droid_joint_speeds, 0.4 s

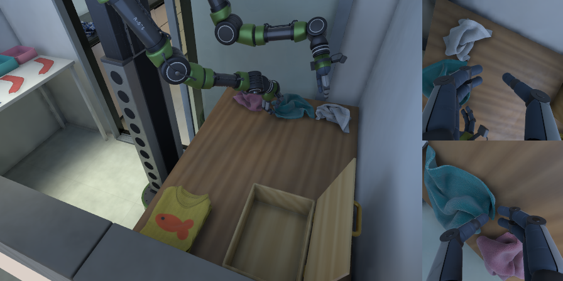R joints -49 17 53 40 -18 134, 447 240 49, 14 26 -95, -45 -84 -30, 15, tips 0 -15 144, 12 17 145, -12 16 145. L joints 9 16 83 45 -77 95, 647 224 203, 29 -4 -96, 34 -93 14, 34, tips 0 26 146, 12 -26 147, -12 -25 147. Torso joints 795. Base. Camera 712 -747 813, -39 61 -69, 87 48 -7

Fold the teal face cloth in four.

[0.00, 0.07, -0.20, 0.31, 0.09, -0.32, 0.85, 0.000, -0.026, 0.012, 0.000, 0.017, 0.008, 0.000, 0.018, 0.008, 0.00, 0.00, 0.00, 0.00, 0.00, 0.00, 0.73, 0.000, 0.000, 0.000, 0.000, 0.000, 0.000, 0.000, 0.000, 0.000, 0.000, 0.000, 0.000, 0.000]
